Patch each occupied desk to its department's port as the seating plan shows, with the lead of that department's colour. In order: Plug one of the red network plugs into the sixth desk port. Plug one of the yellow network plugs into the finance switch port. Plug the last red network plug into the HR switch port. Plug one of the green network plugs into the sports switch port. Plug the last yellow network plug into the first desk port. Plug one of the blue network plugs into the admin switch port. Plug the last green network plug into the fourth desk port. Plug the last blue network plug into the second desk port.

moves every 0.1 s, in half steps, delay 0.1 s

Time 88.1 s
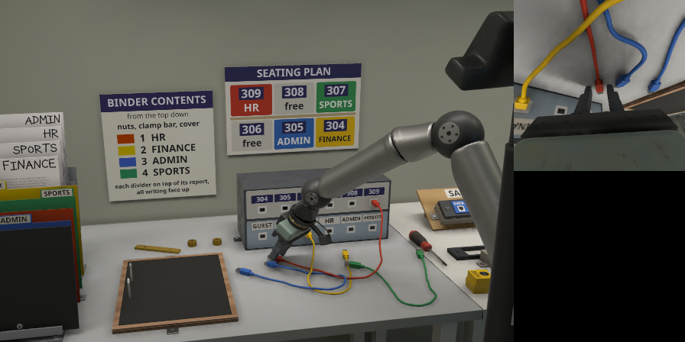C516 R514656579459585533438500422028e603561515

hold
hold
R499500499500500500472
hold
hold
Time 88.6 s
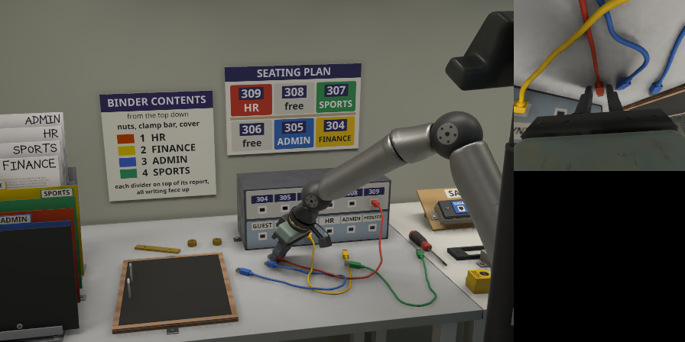C516 R514657579459585533437500422026e603562516

hold
R500498500500502500500
R501486501500504500500
R504474502500506500500
R521460505501514501500
R539452510501524501500
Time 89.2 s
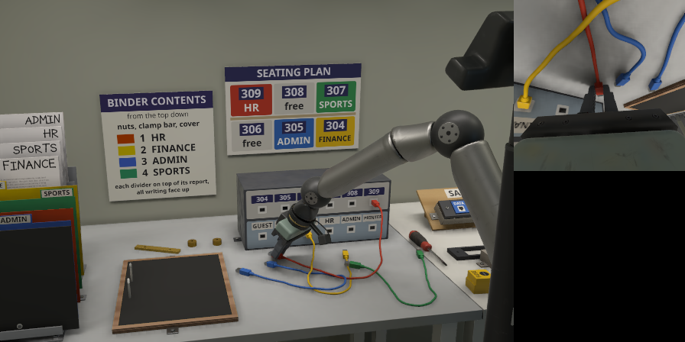C516 R514654579460585534435500424014e603561514

R557462516500530500500
R568478519500532500500
R574484519503534500500
R574486519501534499500
R574492519500532500500
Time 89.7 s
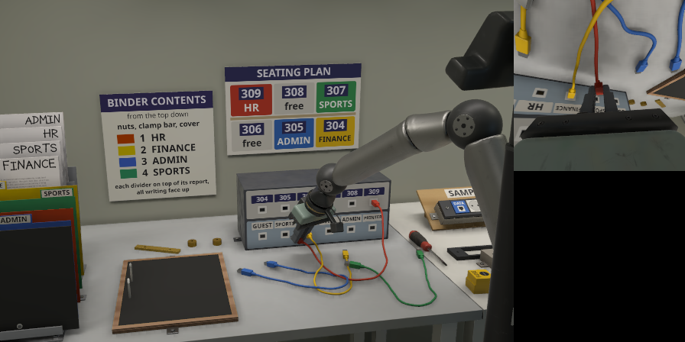C516 R528646583468584543419499442014e607554503

R577500519500532500500
R573512518501532499500
R566522519501532499500
R548520529503526500500e495504510
R531516537501520501500
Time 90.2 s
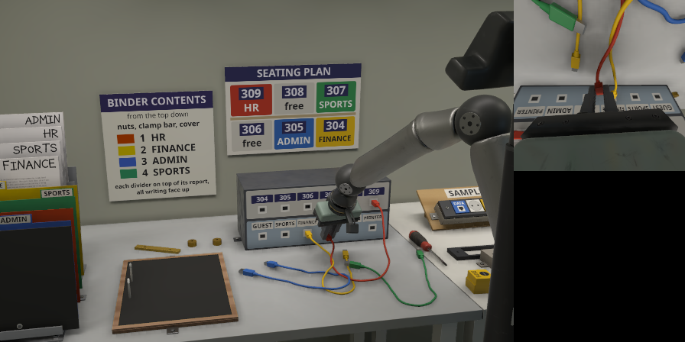C516 R550647589485584553404500473014e608551497

R512510537500514500500
R500504530
R499500517501502499500
hold
R499498501
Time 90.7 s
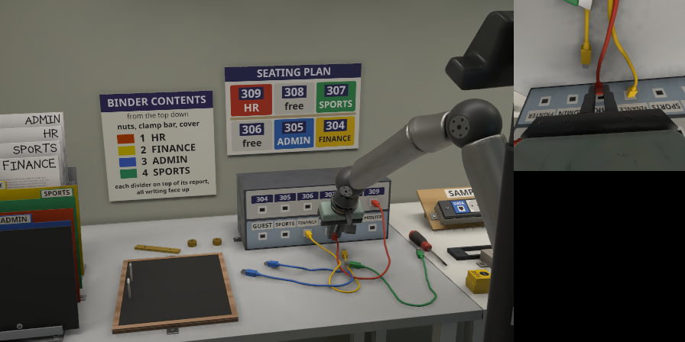C516 R554649597491583555401500484014e606554502

hold
hold
hold
R498500504499500501500
R497500511
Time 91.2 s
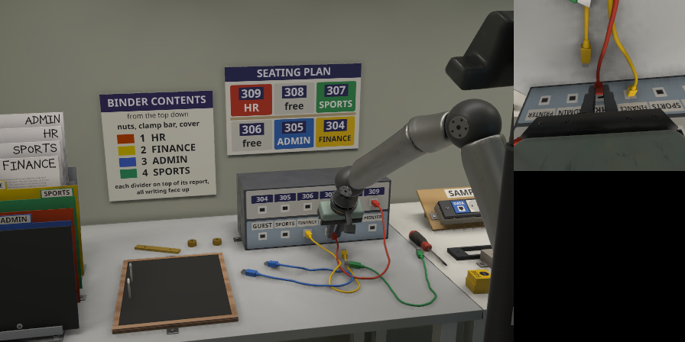C516 R554649597491583555401500484014e606554503

R496502514
R497502511
R498500513
R498500518
R496500525
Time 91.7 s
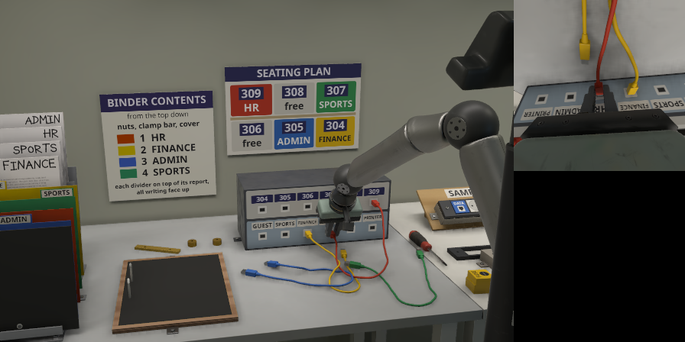C516 R553649599491584554401500484014e605555505

R496502534506500500500
R494502538
R492502542
R494502544
hold
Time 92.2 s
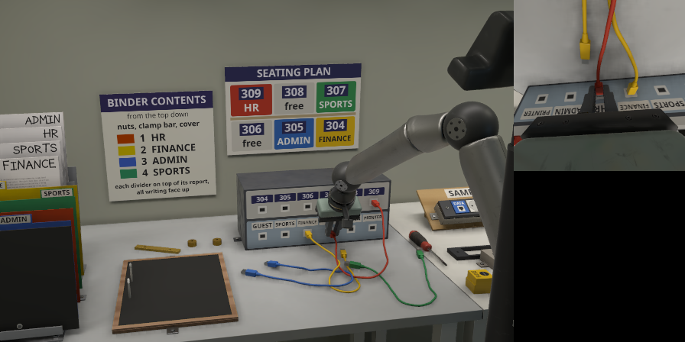C516 R553649599492586551401500484014e605556506

hold
R495502537511498498500
R496502531512498495500
R496502531510500496500
hold
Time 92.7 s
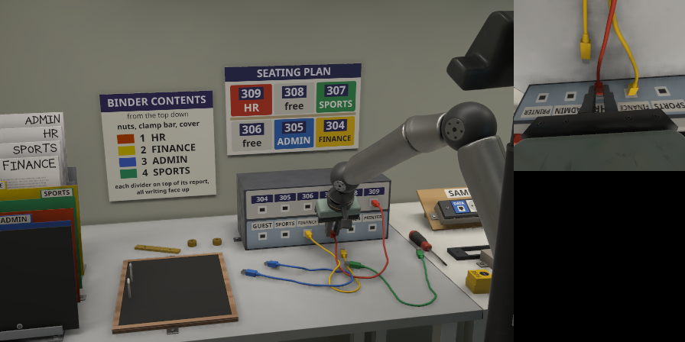C516 R553649599495585552401503485014e605556506

hold
R497502530508498509500
R496502531506498516500
R498502521504500513500
hold
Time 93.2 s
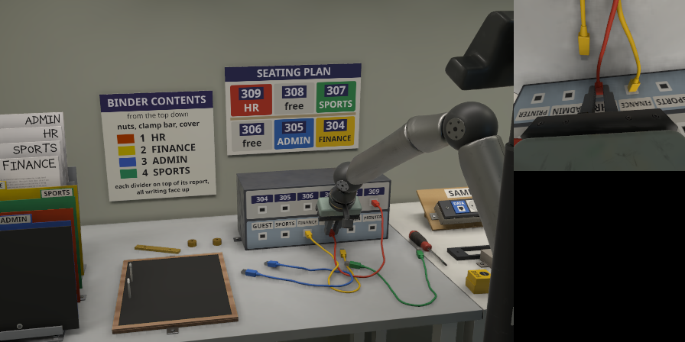C516 R553649602489584552401497484014e606556507

hold
R498500515506500503500
R496500520
R498500513
R500500506506500503514
R498500504
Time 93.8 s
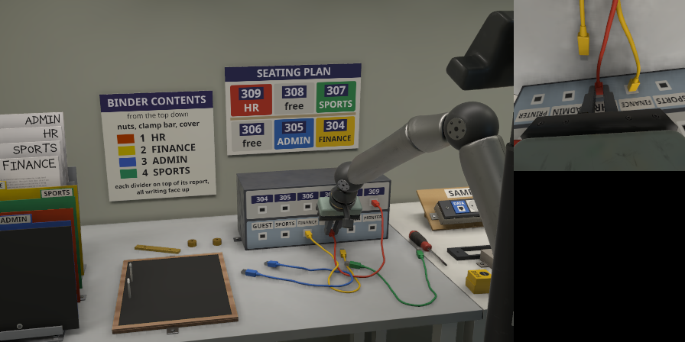C516 R553649602488585552401496484014e606556507

hold
R499500499501500501500
R501498499
R502488496
R503476489500498500500
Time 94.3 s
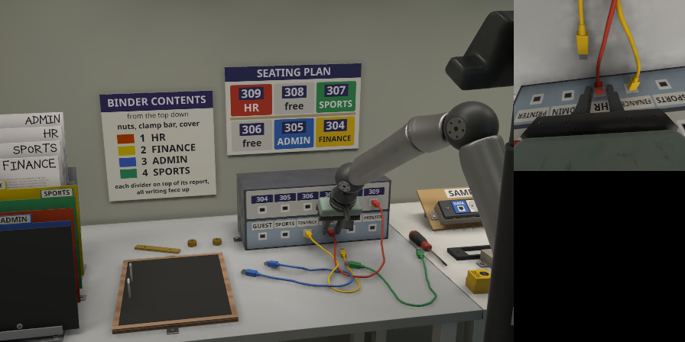C516 R553649602488584554401495484028e606555507

R506470473500490500500
R508470461499480499500
R511484455499474499500
R512502457499468499500
R511510458497466497500
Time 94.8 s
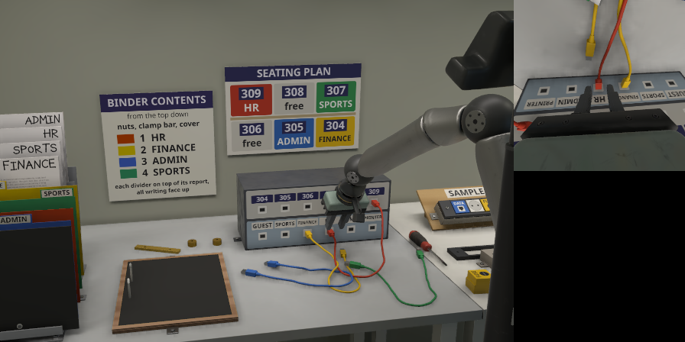C516 R555642594481584551404496471028e613551500

R512510457497466497500
R511508455499466499500
R512508457500466497500
R512510457499466496500
R512510454497466497500
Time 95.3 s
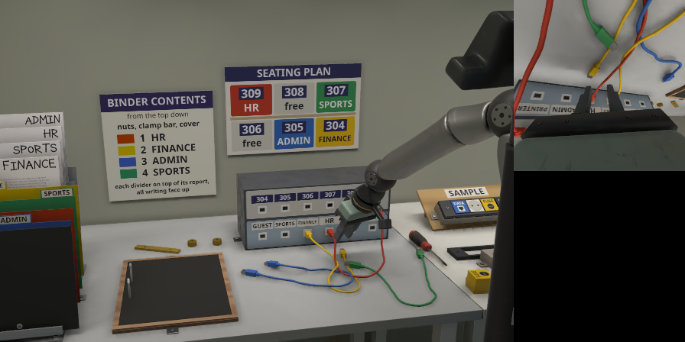C516 R558645582468585542419498442028e623548495

R514510455499466499500
R512508457500466497500
R510508461500470497500
R509508468500474497500
R505504482499484499500
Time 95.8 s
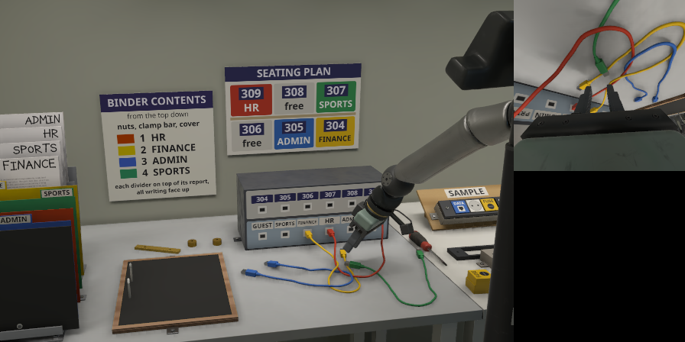C516 R561647570459586530440500420028e631547492

R503502492499494499500
hold
R501500499500498500500
R500500500
hold
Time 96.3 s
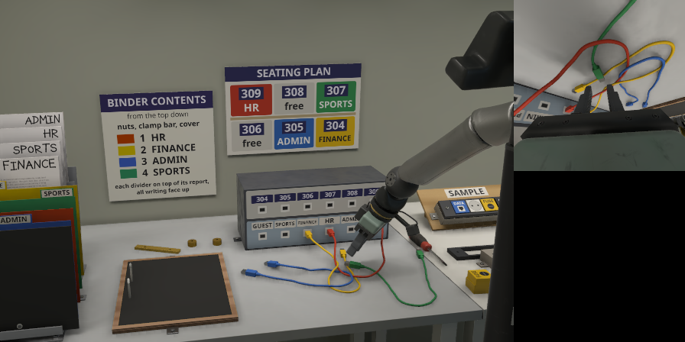C516 R562648567458587526447500415028e633547492

hold
hold
R501504499501494501500
R504508499503488506500
R507516499504484510500
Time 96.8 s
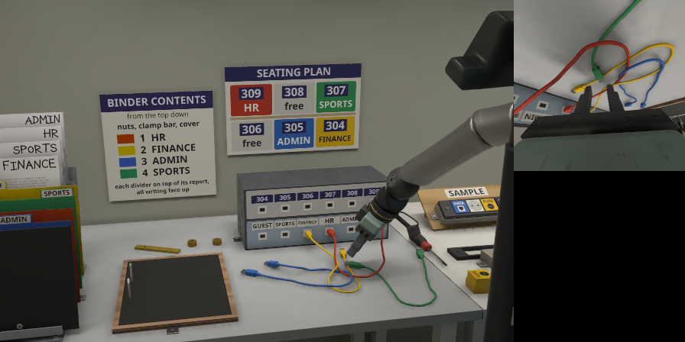C516 R562648567456586526450500413028e634547492

R506524497505480512500
R503530497504486507500
R501530499
R500524497
R500516500
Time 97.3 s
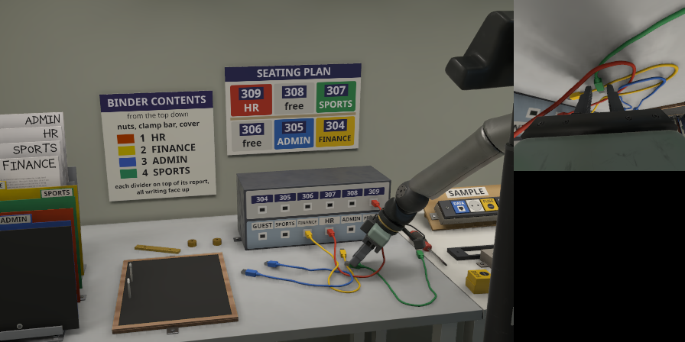C516 R564655566448582523460500408028e643551501

hold
hold
hold
R500500500500500500472
hold
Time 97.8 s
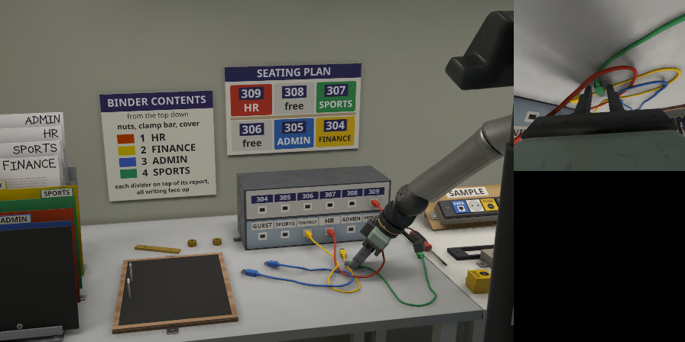C516 R563657566448582523460500408028e643552503

hold
hold
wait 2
R514498495
R524490491500502500500
R522470491500510500500
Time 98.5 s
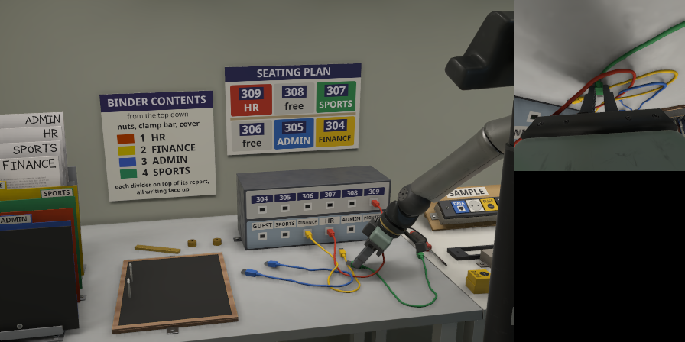C516 R566656566448582523460500409014e644552502

R510454496499518499500
R484460509499526496500
R455474522497532497500e433488480
R442484525499532499500e443498500
R445488526499530499500e449502509
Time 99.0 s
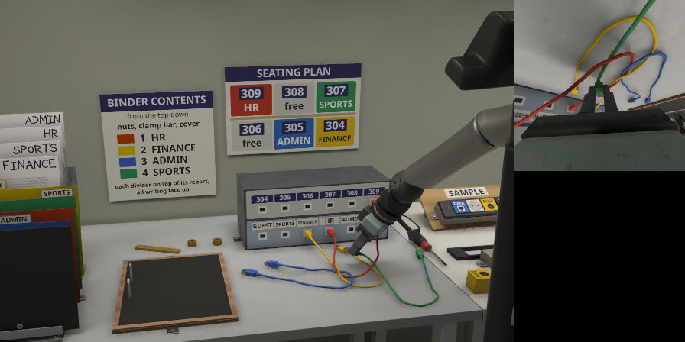C516 R561647568456584532440499420014e635546490

R444490524499530499500e450504513
R444492524499532499500e451506517
R439492525499534499500e448510523
R438496527499534499500
R435500527499534499500
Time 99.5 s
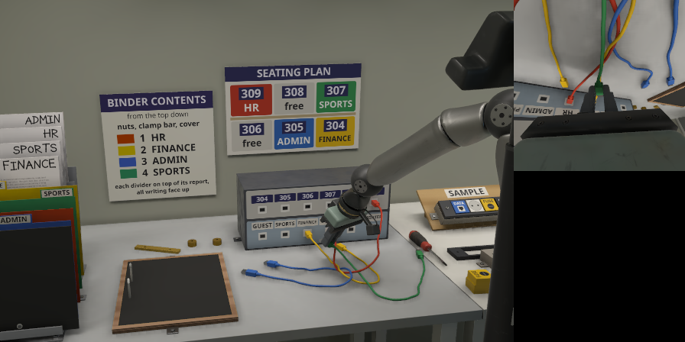C516 R545645575469585543419500441014e621548495

R434502525499536499500
R436508525499536499500
R438514527497534500500
R446516530499532501500
R459514535500526500500
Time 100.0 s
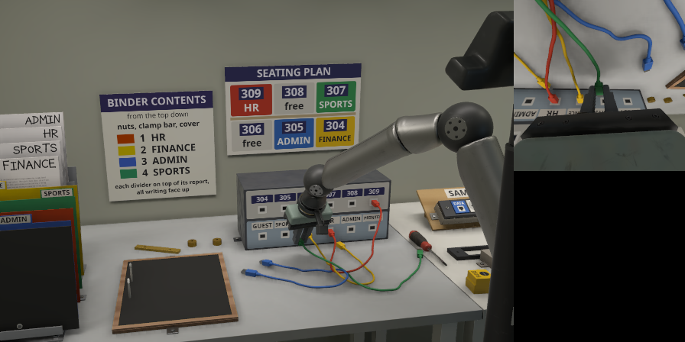C516 R528647583485586548404500471014e602555504

R474510537500518500500
R486506535499512501500
R493502525499506501500
R498500513500502500500
hold
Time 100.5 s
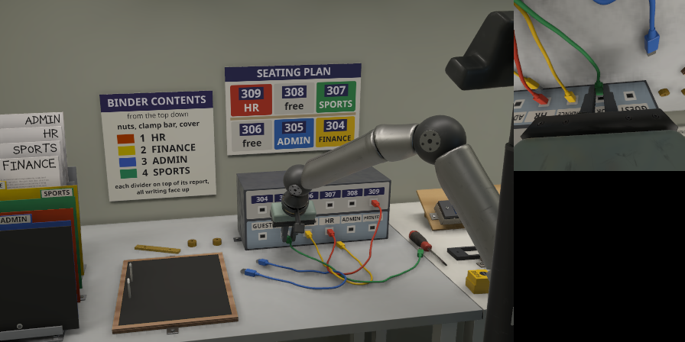C516 R523649592492587549401500484014e593563511

hold
hold
R498500507501502499500
R496500514504502496500
R496500514
R498500513
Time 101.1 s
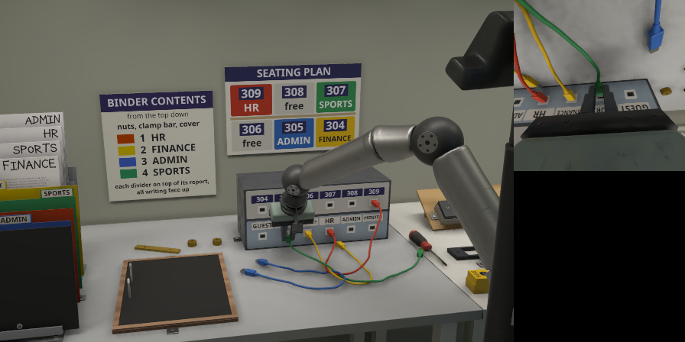C516 R522649593494586551401502485014e592564511

R499500514
R498500518
R497500524
R497500524504500502500
R497500527
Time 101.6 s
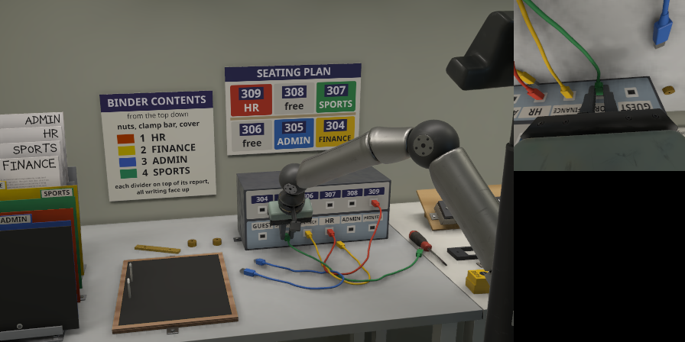C516 R522649596495586550401503485014e591566514

R496500528
R497500524507500502500
hold
hold
R498500513506500503500
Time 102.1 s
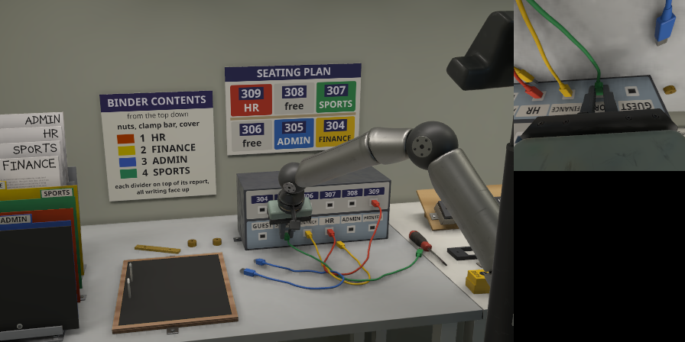C516 R521649597495587550401503484014e590566515

R498500504504500502514
R500500503
hold
R500500500501500501500
R500498500
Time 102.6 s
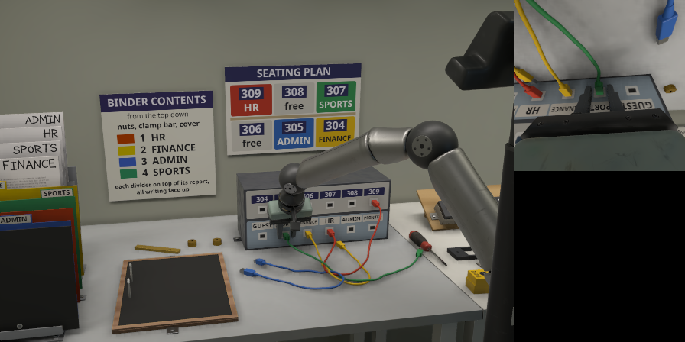C516 R521649597494586551401502484028e590566514

R500488494
R506476489
R528468486503498500500
R552466486504496502500
R574478487508494503500
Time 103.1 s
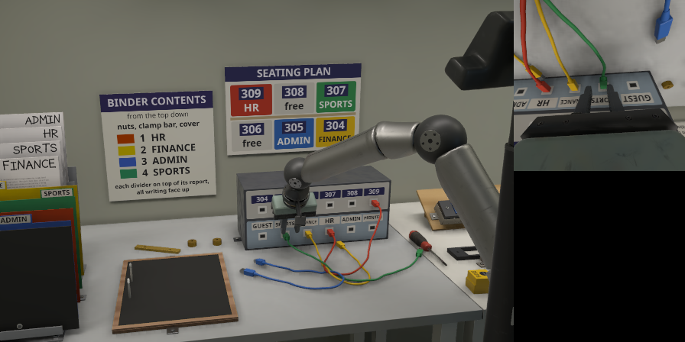C516 R526643595493585552401502483028e593563511

R590496492508492503500
R597504493508492503500
R595504495508492503500
R588508493508492503500
R577514495508494503500
